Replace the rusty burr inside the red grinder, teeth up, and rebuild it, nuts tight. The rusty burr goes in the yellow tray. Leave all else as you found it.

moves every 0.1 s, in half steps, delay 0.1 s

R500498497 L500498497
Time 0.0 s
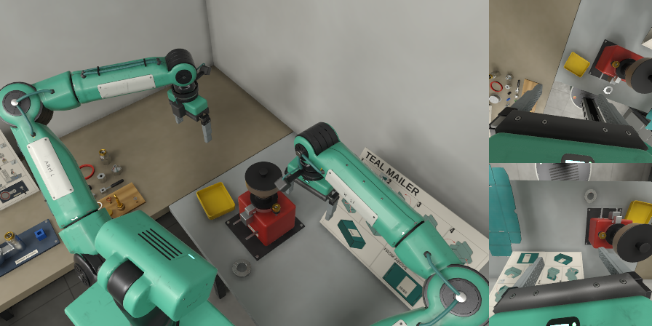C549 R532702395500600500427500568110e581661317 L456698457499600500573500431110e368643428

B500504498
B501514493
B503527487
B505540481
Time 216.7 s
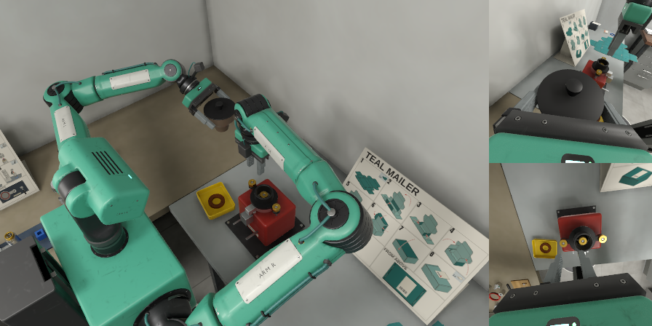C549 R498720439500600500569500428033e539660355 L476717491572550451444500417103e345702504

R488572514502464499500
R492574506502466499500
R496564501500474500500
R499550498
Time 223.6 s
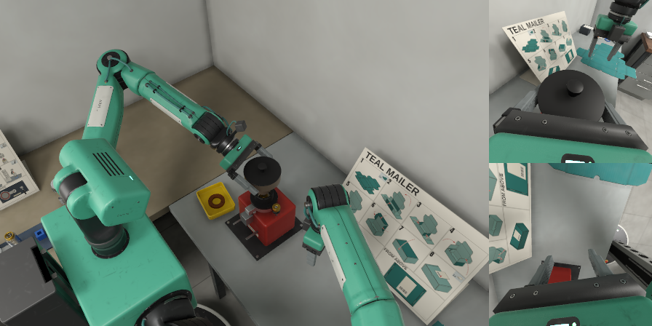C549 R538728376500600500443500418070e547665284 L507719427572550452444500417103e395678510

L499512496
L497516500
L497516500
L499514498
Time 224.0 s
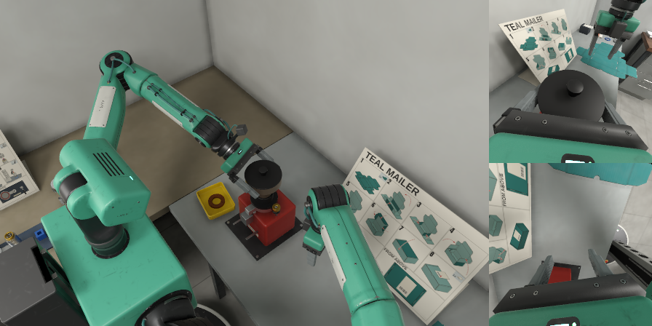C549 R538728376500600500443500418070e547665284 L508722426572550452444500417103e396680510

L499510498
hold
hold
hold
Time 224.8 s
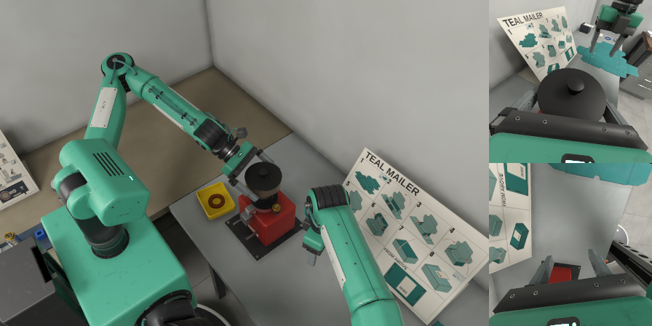C549 R538728376500600500443500418070e547665284 L508725426572550452444500417110e396682510

L491494502e493488498
L482488509e477488499
L465476520
L446462535
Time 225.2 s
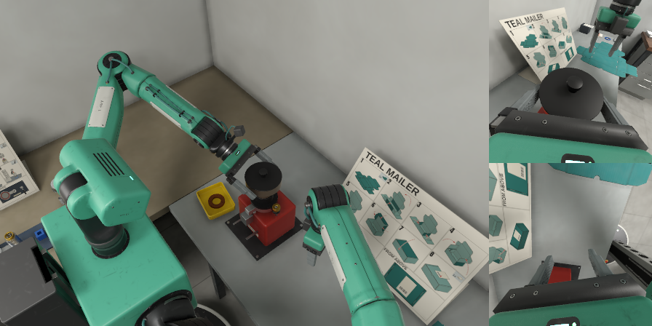C549 R538728376500600500443500418070e547665284 L504722429572550452444500417110e391680510

L429452545
L422446550
L422448550
L428450548
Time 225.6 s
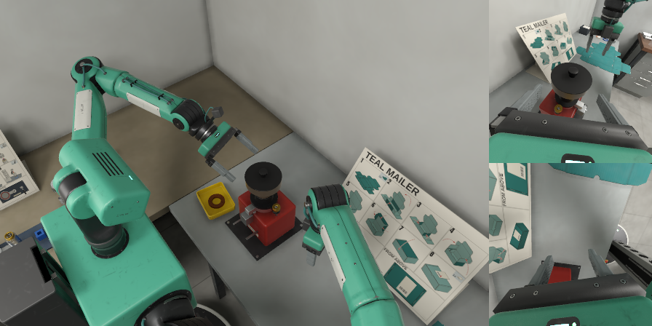C549 R538728376500600500443500418070e547665284 L488711439572549452445500417110e367686510

L440458539
L459470525
L477482512
hold
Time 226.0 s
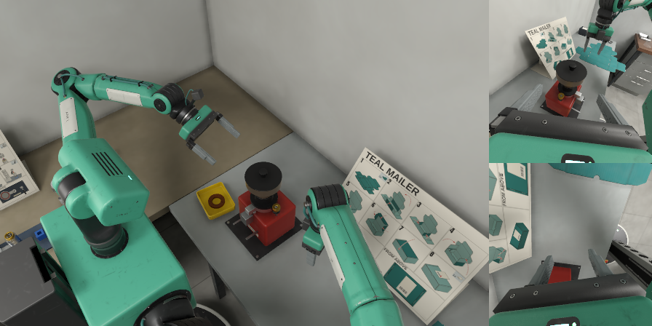C549 R538728376500600500443500418070e547665284 L479705445572549452444500417110e355691507

hold
hold
hold
hold
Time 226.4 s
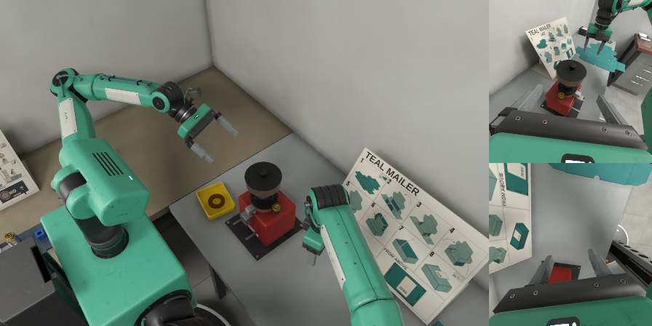C549 R538728376500600500443500418070e547665284 L479704446572549452444500417110e354692507

hold
hold
hold
hold
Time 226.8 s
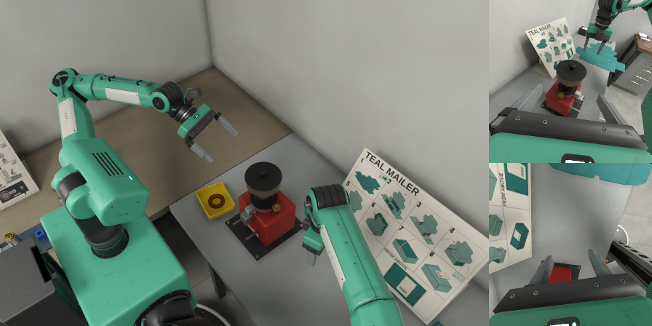C549 R538728376500600500443500418070e547665284 L479705446572549452444500417110e354692507

hold
hold
hold
hold
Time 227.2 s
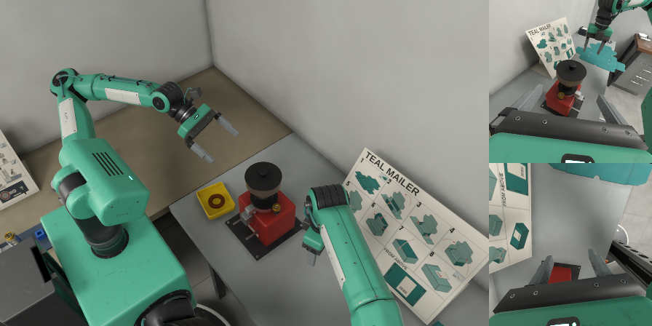C549 R538728376500600500443500418070e547665284 L479705446572549452444500417110e354692507

done
